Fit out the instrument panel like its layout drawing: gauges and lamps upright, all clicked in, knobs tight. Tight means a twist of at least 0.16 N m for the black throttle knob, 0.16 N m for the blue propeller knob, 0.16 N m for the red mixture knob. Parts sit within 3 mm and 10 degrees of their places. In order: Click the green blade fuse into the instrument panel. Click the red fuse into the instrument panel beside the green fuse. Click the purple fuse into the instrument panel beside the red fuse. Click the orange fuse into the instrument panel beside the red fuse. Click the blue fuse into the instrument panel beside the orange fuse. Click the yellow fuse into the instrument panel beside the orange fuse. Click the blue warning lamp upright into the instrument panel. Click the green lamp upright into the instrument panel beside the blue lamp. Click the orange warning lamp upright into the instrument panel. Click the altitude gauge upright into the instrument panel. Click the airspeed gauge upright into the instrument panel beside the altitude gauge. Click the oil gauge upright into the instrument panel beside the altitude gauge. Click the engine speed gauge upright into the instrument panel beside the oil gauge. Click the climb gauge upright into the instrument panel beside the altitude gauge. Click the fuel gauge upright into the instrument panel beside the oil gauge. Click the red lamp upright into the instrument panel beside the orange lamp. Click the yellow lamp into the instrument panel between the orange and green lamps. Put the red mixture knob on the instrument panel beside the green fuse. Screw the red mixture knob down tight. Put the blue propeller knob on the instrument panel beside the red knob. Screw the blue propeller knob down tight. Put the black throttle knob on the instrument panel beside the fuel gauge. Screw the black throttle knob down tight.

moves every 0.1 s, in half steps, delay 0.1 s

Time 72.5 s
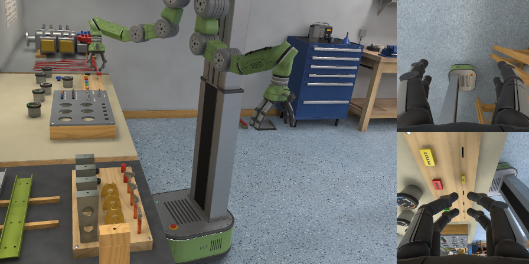C522 R369640809510594466596500528015t518485647i518516646m482516647r482484647e430581793 L580620587500600500408500461126t518574647i518426647m482426647r482574647e538578648

R502518504
R502510501
R501504498
R501502498
hold
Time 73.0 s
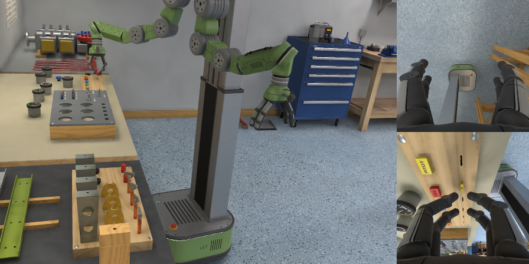C522 R369643809510594467596500528015t518485647i518516646m482516647r482484647e430582793 L580620587500600500408500461126t518574647i518426647m482426647r482574647e538578648

R502500501
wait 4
R501498498
hold
R501500498
hold
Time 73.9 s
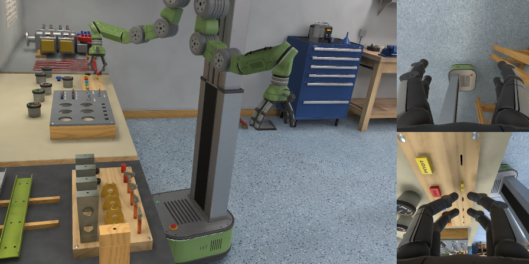C522 R369643808510594467596500528015t518485647i518516646m482516647r482484647e431582793 L580620587500600500408500461126t518574647i518426647m482426647r482574647e538578648

hold
hold
R502510501
R502522501
R502526501
R500524500
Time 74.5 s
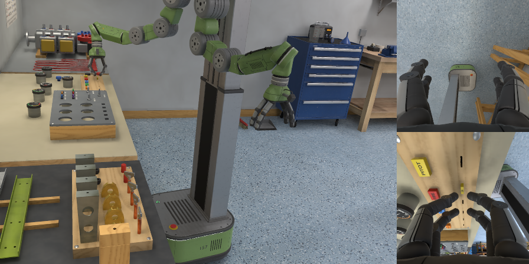C522 R369648808510594467596500528015t518485647i518516646m482516647r482484647e430583793 L580620587500600500408500461126t518574647i518426647m482426647r482574647e538578648

R502516501
R502508501
hold
hold
Rt500503500i500498500m500497500r500503500
R503500500t500505500i500496500m500495500r500505500
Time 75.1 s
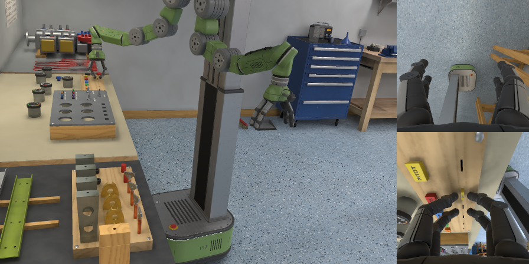C522 R369649809510594467596500528014t518485647i518516646m482515647r482485647e430584793 L580620587500600500408500461126t518574647i518426647m482426647r482574647e538578648

Rt500505500i500496500m500495500r500505500
R500500500t500505500i500496500m500495500r500505500
Rt500505500i500496500m500495500r500505500
R502500501t500505500i500496500m500495500r500505500
Rt500501500i500499500m500497500r500503500
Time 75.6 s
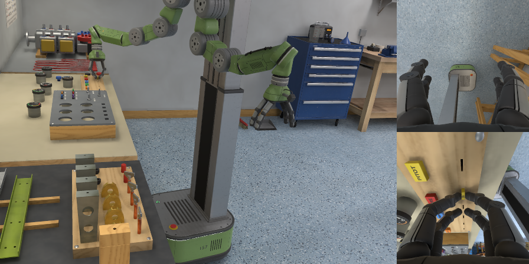C522 R368649808510594467596500528004t518492647i518511647m482508647r482492647e430584793 L580620587500600500408500461126t518574647i518426647m482426647r482574647e538578648

Rt501515492i500479489m500480489r500520489
Rt501528481i500461473m500463472r500537472
Rt500536472i500452458m500454457r500546457
hold
Ri500452459m500455459r500545459
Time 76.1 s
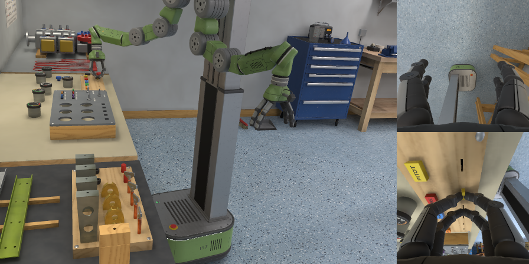C522 R368650808510594467596500528000t518495645i518510646m482504645r482496645e430584793 L580620587500600500408500461126t518574647i518426647m482426647r482574647e538578648

Rt500534474
hold
hold
R502492501
R502486501
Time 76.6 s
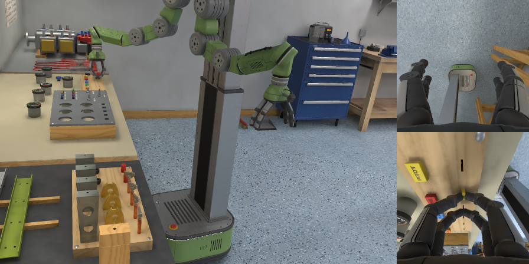C522 R368649809510594467596500528000t518495645i518510646m482504645r482496645e430584793 L580620587500600500408500461126t518574647i518426647m482426647r482574647e538578648

R503480500
R501474498
R500458490
R497444473
R493444448
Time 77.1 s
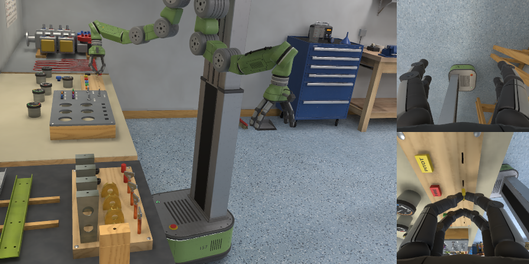C522 R368638804509594467596501528000t518495645i518510646m482504645r482496645e431582791 L580620587500600500408500461126t518574647i518426647m482426647r482574647e538578648

R489454423
R487468406
R484480397
R483490394
R483494394
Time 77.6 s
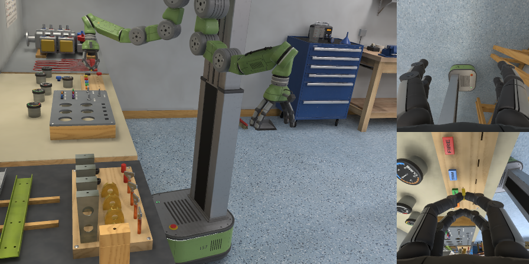C522 R363632777509594468596500528000t518495645i518510646m482504645r482496645e432583780 L580621587500600500408500461126t518574647i518426647m482426647r482574647e538578648

R485498395
R483500394
R483500394
R483498394
R486498393
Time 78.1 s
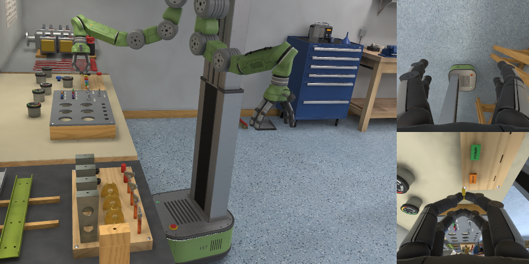C522 R358632748510594468596500529000t518495645i518510646m482504645r482496645e429585769 L580621587500600500408500461126t518574647i518426647m482426647r482574647e538578648

R485496395
R483498394
R483498394
R485500395
R484500399499500502500
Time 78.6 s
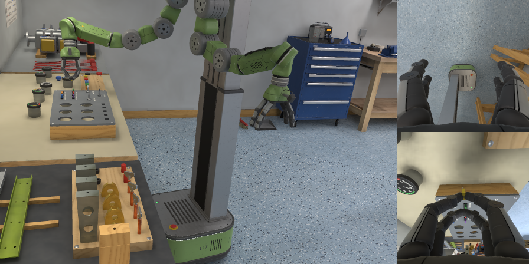C522 R354632718510594468596499529000t518495645i518510646m482504645r482496645e423583757 L580621586500600500408500461126t518574647i518426647m482426647r482574647e538578648

R485502412t500533475i500452458
R487504429
R492506453
R496508472
R499510492
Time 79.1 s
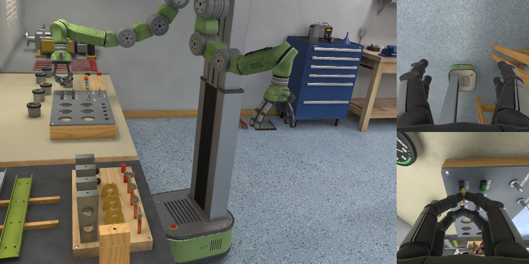C522 R351634703510594468596499529000t518495645i518510646m482504645r482496645e418579748 L580621586500600500408500461126t518574647i518426647m482426647r482574647e538578648

R500508500
hold
R500502503
hold
hold
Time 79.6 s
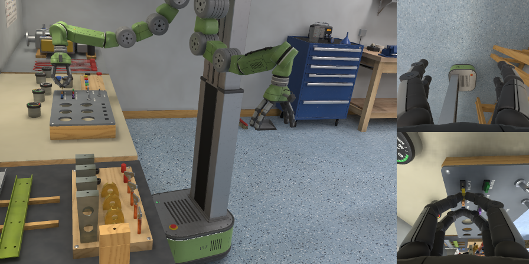C522 R351635703510594467596500529000t518495645i518510646m482504645r482496645e418580748 L580621586500600500408500461126t518574647i518426647m482426647r482574647e538578648

hold
hold
hold
R501498506
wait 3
R500504503500498500500
R500512503
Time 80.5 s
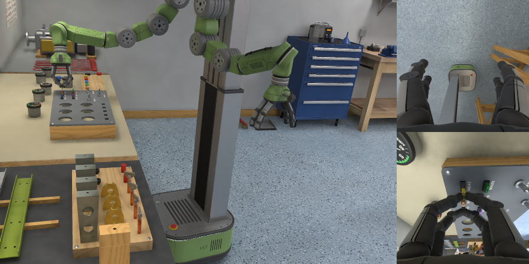C522 R351635703510594467596500529000t518495645i518510646m482504645r482496645e418580748 L580621586500600500408500461126t518574647i518426647m482426647r482574647e538578648

R500512503
R503510502
R502510504
R502510504
R500512503
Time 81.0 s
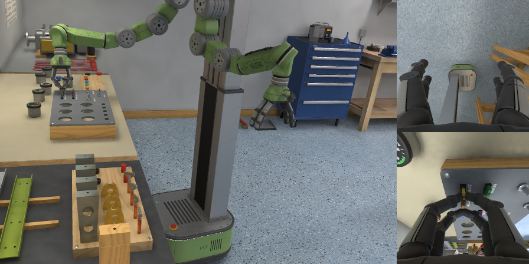C522 R351638703510594467596500530000t518495645i518510645m482504645r482496645e418580748 L580621586500600500408500461126t518574647i518426647m482426647r482574647e538578648

R502518501
R502522504
R501524506
R500522503
R502516504t501532476
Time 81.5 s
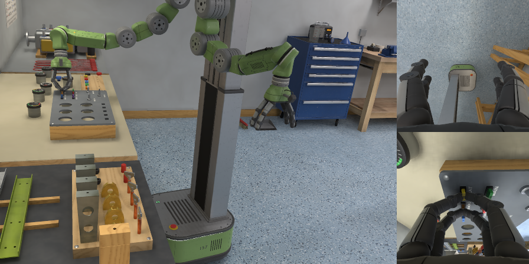C522 R351640703510594467596500529000t517495645i518510645m482504645r482496645e418580748 L580621586500600500408500461126t518574647i518426647m482426647r482574647e538578648

hold
hold
R502508504t501526484i500460471m500463472r500537472
R502500504t500509496i500484493m500485493r500515493
R502498504t500499500i500500501m500500501r500500501
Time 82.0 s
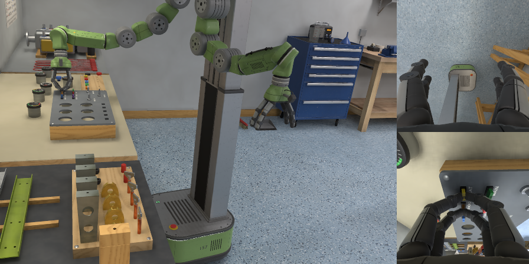C522 R351640703510594468596500529000t518494646i518510646m482505645r482495645e418580748 L580621586500600500408500461126t518574647i518426647m482426647r482574647e538578648

Ri500501500m500501500r500499500
Rt500499499i500501500m500501499r500499499
Rt500499499i500502499m500501499r500499499
Rt500499499i500502499m500502499r500498499
hold
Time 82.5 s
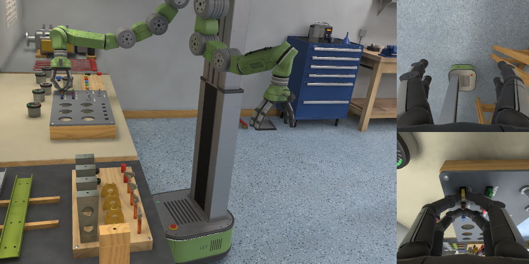C522 R351640703510594468596500529006t518491645i518513645m482508645r482492645e418581748 L580621586500600500408500461126t518574647i518426647m482426647r482574647e538578648

Rt500499500i500500501m500501500r500499500
R500498503i500498500
R500494503i500498500
R500486503i500499500m500502500r500498500
R500476503t500498501i500500501m500503501r500497501
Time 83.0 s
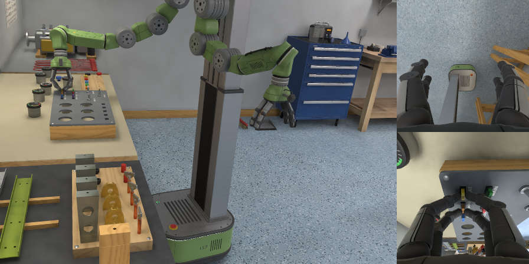C522 R351639703510594467596500529006t518490645i518512646m482509645r482491645e418580748 L580621586500600500408500461126t518574647i518426647m482426647r482574647e538578648

R502472514t500493501i500506501m500508501r500492501
R505476541t501489501i500510500m500512501r500488501
R506482566i500509500
R509488586t500495500
R510492599t500498500
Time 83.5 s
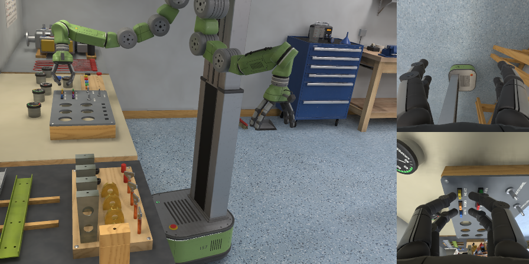C522 R352633715509594467596501529027t519479646i518521646m482521646r482479646e421583754 L580621586500600500408500461126t518574647i518426647m482426647r482574647e538578648

R510496606
R510500609
R510500609
R510500609
R510500609
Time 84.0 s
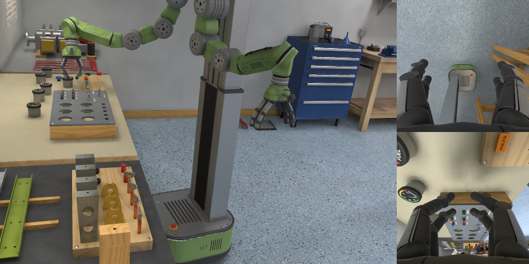C522 R355633744509594467596501529028t518478646i518522646m482522646r482478647e425585767 L580621587500600500408500461126t518574647i518426647m482426647r482574647e538578648

R510502609
R510502609
R510504609
R510510609501502498500
R510518599
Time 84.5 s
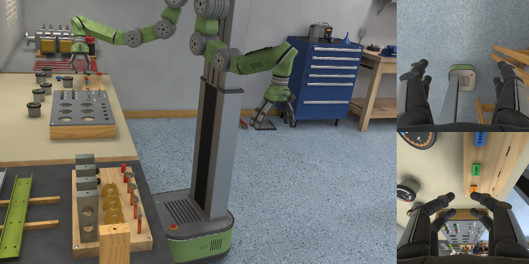C522 R357634771510594467596500529028t518478646i518522646m482522646r482478647e426583779 L580621587500600500408500461126t518574647i518426647m482426647r482574647e538578648

R510526579
R506532554
R503530530
R502522511
R502514501
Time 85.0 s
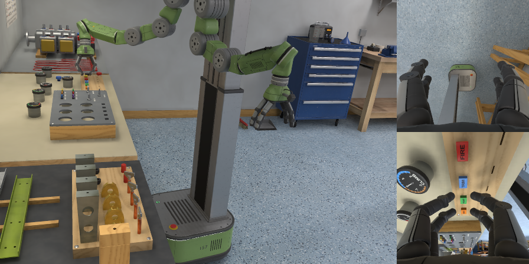C522 R358641786510594467596499529028t518478646i518522646m482522646r482478647e425584784 L580620587500600500408500461126t518574647i518426647m482426647r482574647e538578648

R503508500
R503504500
L502500501
hold
hold
hold
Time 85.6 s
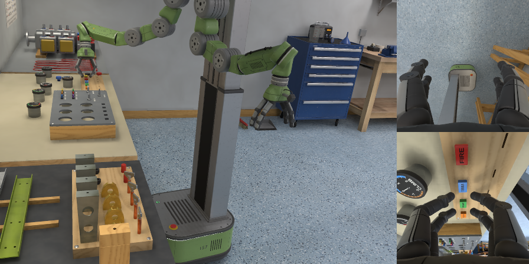C522 R358643786510594467596500528028t518478646i518522646m482522646r482478647e426584784 L580621587500600500408500461126t518574647i518426647m482426647r482574647e538578648

hold
hold
R503500500
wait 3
R502510501
R502522501
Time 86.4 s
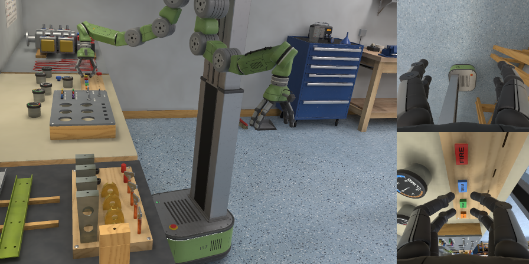C522 R359645786510594467596500529028t518478646i518522646m482522646r482478647e426585784 L580621587500600500408500461126t518574647i518426647m482426647r482574647e538578648

R502526501
R502524501
R502518501
R502510501
hold
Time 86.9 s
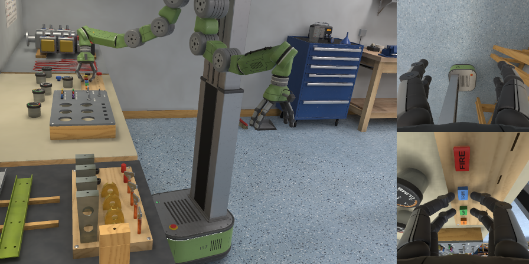C522 R358650786510594467596500529028t518478646i518522646m482522646r482478647e425586784 L580621587500600500408500461126t518574647i518426647m482426647r482574647e538578648

hold
hold
Rt500505500i500496500m500495500r500505500
hold
R502502501t500505500i500495500m500495500r500505500
Rt500505500i500495500m500495500r500505500
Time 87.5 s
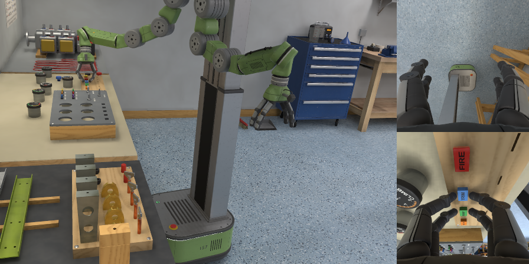C522 R358650786510594467596500528019t518483646i518518646m482517646r482483647e426586784 L580621587500600500408500461126t518574647i518426647m482426647r482574647e538578648

Rt500505500m500495500r500505500
Rt500505500i500495500m500495500r500505500
Rt500499500i500501500m500495500r500505500
Rm500495500r500505500
Rm500495500r500505500
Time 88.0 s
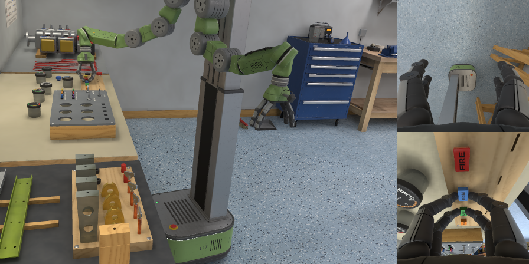C522 R358650786510594468596500528017t518484647i518517647m482510647r482489647e426586784 L580621587500600500408500461126t518574647i518426647m482426647r482574647e538578648

Rm500495500r500505500
Rm500495500r500505500
Rt500515494i500479491m500481489r500519489
Rt500528484i500461476m500464472r500537472
Rt500537474i500451461m500454456r500546456
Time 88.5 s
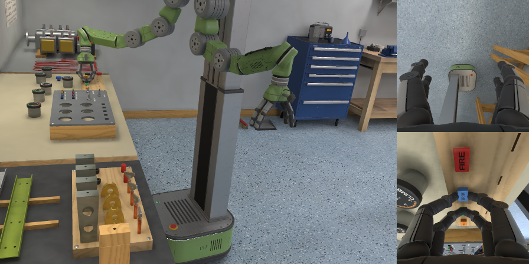C522 R358650786510594467596500529012t518487645i518515645m482505645r482495645e426586784 L580621587500600500408500461126t518574647i518426647m482426647r482574647e538578648

Rt500536476i500452463m500456459r500545459
Rt500531481i500457470m500460467r500540467
Rt500525487i500463479m500467476r500534476
Rt500519491i500471485m500474483r500526483
Rt500516493i500475489m500478487r500523487
R502494501
R502484501
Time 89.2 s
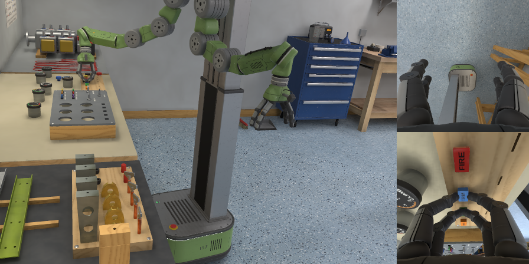C522 R359650786510594467596500528013t518486646i518515646m482505645r482495645e426586784 L580621587500600500408500461126t518574647i518426647m482426647r482574647e538578648

R500472500
R502462501
R504450498
R506440492t500520491i500472486m500474484r500526484
R512434477t500523488i500467482m500470480r500530479
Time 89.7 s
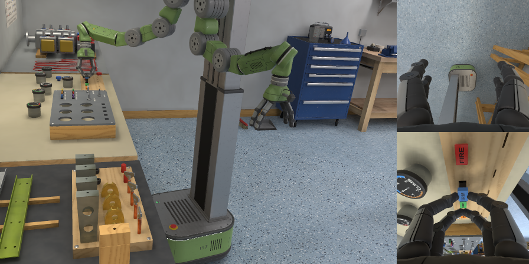C522 R359640786509594467596500528013t518486646i518515646m482505645r482495645e427583783 L580620587500600500408500461126t518574647i518426647m482426647r482574647e538578648

R520434455t500527485i500462477m500465475r500535474
R531442434t500530482i500458473m500462470r500538470
R538456417t500533479i500455468m500458465r500542465
R543472407t500536475i500452462m500455459r500544459
R544484401t500535476
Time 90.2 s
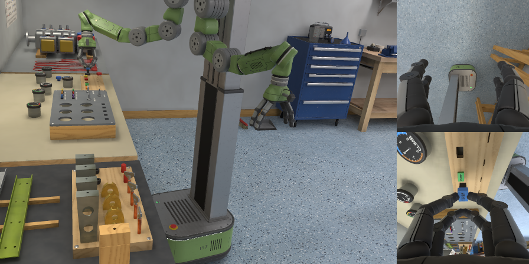C522 R366625769509594468596501528012t518487645i518515645m482504645r482496645e435583775 L580621587500600500408500461126t518574647i518426647m482426647r482574647e538578648

R544494401m500456460
R543498403
R543500403
R543500403
R544500401
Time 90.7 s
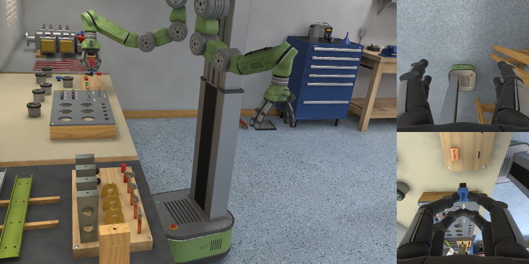C522 R377624742509594468596500528012t518488645i518515645m482504645r482496645e445589765 L580621586500600500408500461126t518574647i518426647m482426647r482574647e538578648

R543500403
R542500405
R543500403
R545498404
R544498406497502500500
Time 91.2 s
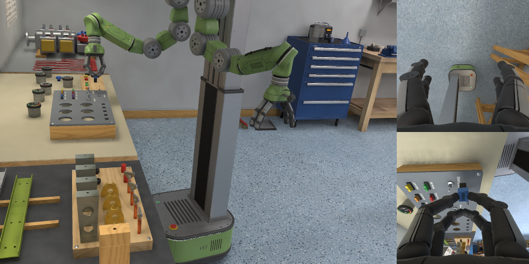C522 R389624715510594468596500528012t518488645i518515645m482504645r482496645e450595758 L580621586500600500408500461126t518574647i518426647m482426647r482574647e538578648

R542500405
R542500405
R542502405
R542506405
R538512414
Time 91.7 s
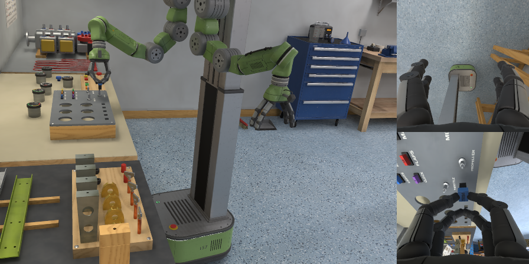C522 R400625688509594468596500528012t518488645i518515645m482504645r482496645e451598748 L580621586500600500408500461126t518574647i518426647m482426647r482574647e538578648

R531518431
R521524454
R511526478
R505520494
R502512501t501532479i499453465m500458463r500542463
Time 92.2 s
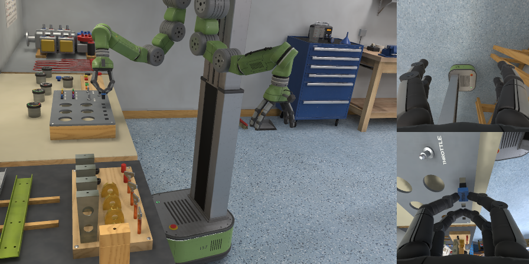C522 R407631673509594467596500528012t518488645i518515645m482504645r482496645e453599744 L580621586500600500408500461126t518574647i518426647m482426647r482574647e538578648

R500508503t501527485i499459474m500463472r500537472
R500504503t501522489i499466481m500470480r500530480
Rt500516493i499474488m500478487r500522487
R500500503i499474488r500523487
Ri499474488
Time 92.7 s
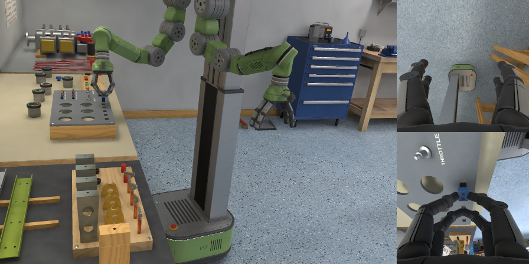C522 R407632673509594467596500528013t519486646i518515646m482505645r482495645e453600744 L580621586500600500408500461126t518574647i518426647m482426647r482574647e538578648

Ri499474487
Ri499475488r500523486
hold
hold
R502498504
hold
Re505472504
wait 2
R500506503500498500500
R500514503
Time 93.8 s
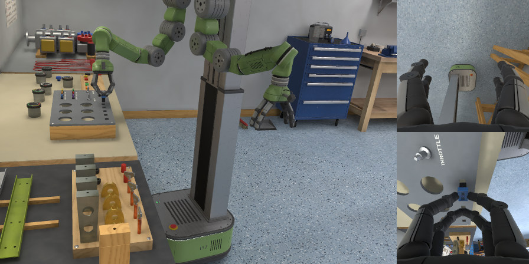C522 R407633673510594467596500528013t519486646i518515646m482505645r482495645e453600745 L580621586500600500408500461126t518574647i518426647m482426647r482574647e538578648

R500516503500498500500
R500514503
R500514503
R500514503
hold
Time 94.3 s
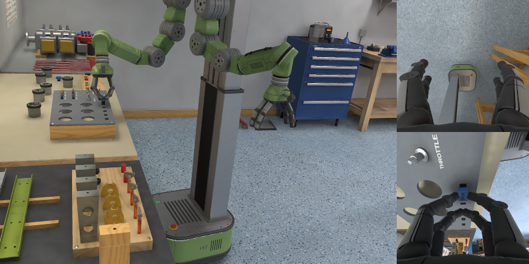C522 R407637673510594467596500529013t519486646i518515646m482505645r482495645e453601745 L580621586500600500408500461126t518574647i518426647m482426647r482574647e538578648

hold
hold
R500508503
R500514503t500513494i500480491m500482490r500518490
R503512502t500505498i500493497m500494497r500506497
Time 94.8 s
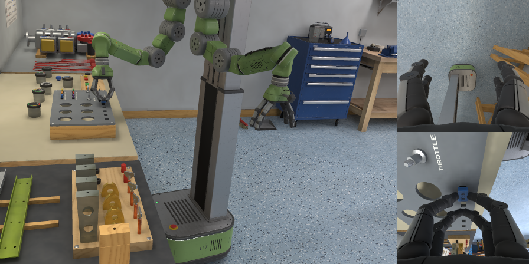C522 R407639673510594467596500529013t519486646i518515646m482505645r482495645e454601745 L580621586500600500408500461126t518574647i518426647m482426647r482574647e538578648

R500506503t500499500i500501500m500501500r500499500
R500502503t500499500i500501500m500501500r500499500
Rt500499500i500501500m500501500r500499500
Rt500498500i500502500m500502500r500498500
Rt500496500i500504500m500503500r500497500
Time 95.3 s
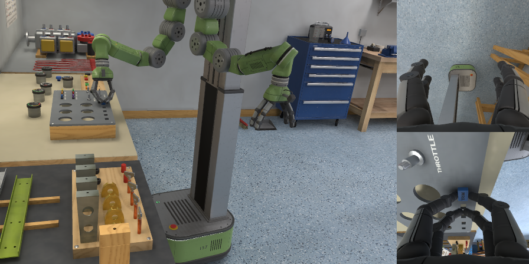C522 R407640673510594467596500529020t519483646i518519646m482508646r482492646e454602746 L580621586500600500408500461126t518574647i518426647m482426647r482574647e538578648

Ri500503500
Rt500499500i500501500m500509500r500491500
Ri500499500
Ri500498500m500507501r500493501
R502490504m500504501
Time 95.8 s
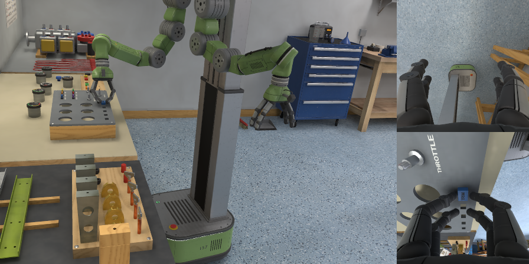C522 R407640673510594467596500529023t519481646i518520646m482517646r482483646e454602746 L580621586500600500408500461126t518574647i518426647m482426647r482574647e538578648

R502482504t500502501m500499501r500502501
R500484503t500504500i500496500m500496500r500505500
R500490503t500505500m500495500r500506500
Rt500505500i500496501m500496500
Ri500496500
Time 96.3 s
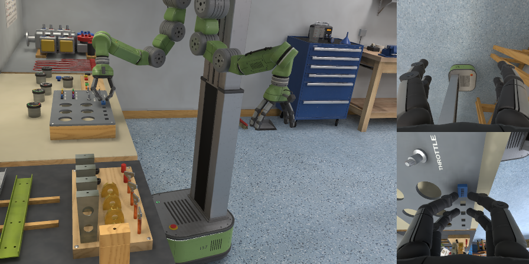C522 R407637673510594467596500529013t519486647i518516646m482514647r482487647e454601745 L580621586500600500408500461126t518574647i518426647m482426647r482574647e538578648

R502502501t500503499i500496499m500496499r500505498
R502504501t500501500i500497500m500499500r500500499
R500512503i500499500r500499500
R502520504
R502526504t500499500
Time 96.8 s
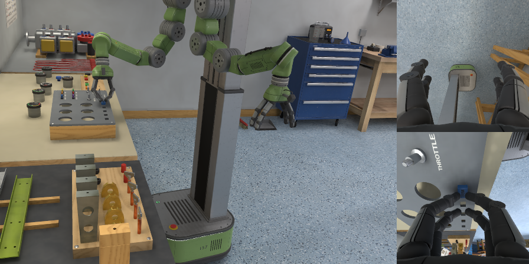C522 R407639673510594467596500529007t519489646i518512646m482512646r482488646e454601745 L580621586500600500408500461126t518574647i518426647m482426647r482574647e538578648

R502532504i500500501
R499532504i500500502
R499528504i500502502m500498499r500501499
R499516504t500506498i500494499m500490496r500510496
R499504504t500509497i500490497m500486494r500513495
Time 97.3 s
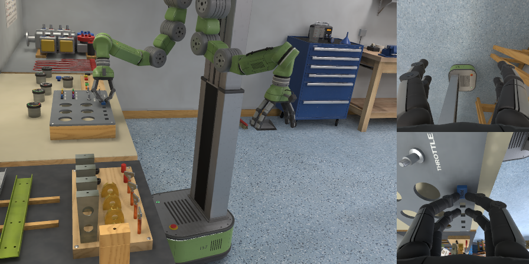C522 R407639673509594467596501529007t518488646i518511644m482509645r482491645e454601745 L581621587500600500408500461126t518574647i518426647m482426647r482574647e538578648

R499496504t500505498i500495498m500494497r500506497
R499492504t500496501i500503501m500506501r500494501
R499490504t500491501i500508501m500512502r500488502
Rt500491502i500508502m500512503r500488503
Rm500508502r500492502
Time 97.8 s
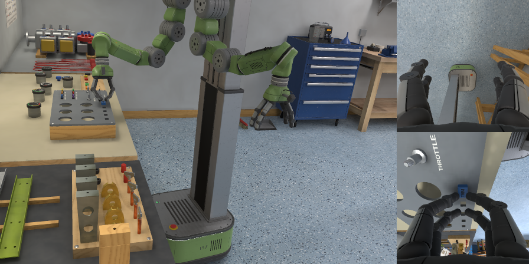C522 R407638673510594467596500529019t518482647i518518646m482517646r482483646e454601745 L580621586500600500408500461126t518574647i518426647m482426647r482574647e538578648

R502502501
R500508503t500499500r500499500
R500514503t500504500i500497500m500496500r500503500
R500514503t500506500i500495500m500494500r500505500
R500508503i500495500r500505500
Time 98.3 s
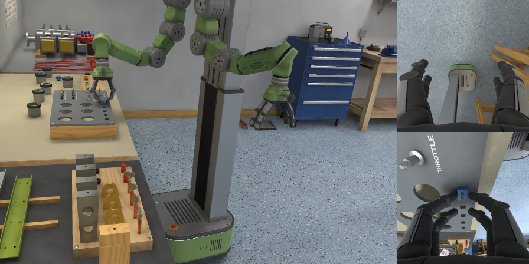C522 R407641673510594467596500529016t518485647i518517647m482515647r482484647e454602746 L580621586500600500408500461126t518574647i518426647m482426647r482574647e538578648

Rt500500499i500499500m500494500r500506500
Rt500499499m500494499r500506499
Rm500494500r500506500
Rm500494500r500505500
Rr500505500
